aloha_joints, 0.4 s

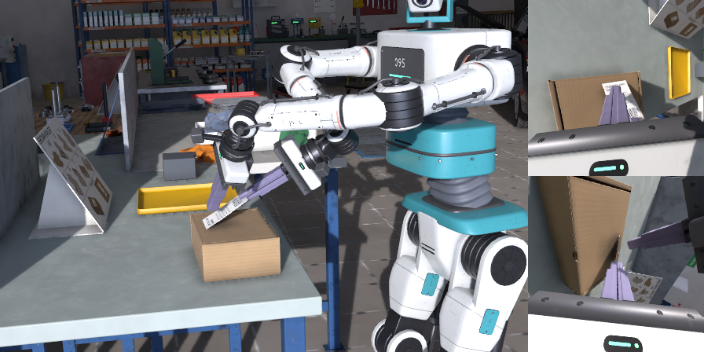R joints 94 -9 -118 91 47 -99 32, 541 -7 943, 78 -36 -51, 52 -7 85, 0. L joints 83 22 -90 62 110 -56 29, 624 16 940, 15 -58 -80, -8 -81 58, 0. Torso joints 384. Base. Camera 1003 1522 1355, -31 -92 -22, -95 32 -4
[1.453, 0.392, -1.565, 1.081, 1.926, -0.985, 0.513, 0.00, 1.638, -0.151, -2.067, 1.583, 0.813, -1.724, 0.565, 0.00, 0.384, 0.000, 0.000, 0.000]

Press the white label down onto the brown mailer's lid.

[1.412, 0.304, -1.590, 1.017, 1.924, -0.941, 0.486, 0.00, 1.586, -0.183, -2.113, 1.576, 0.793, -1.730, 0.625, 0.00, 0.383, 0.000, 0.000, 0.000]
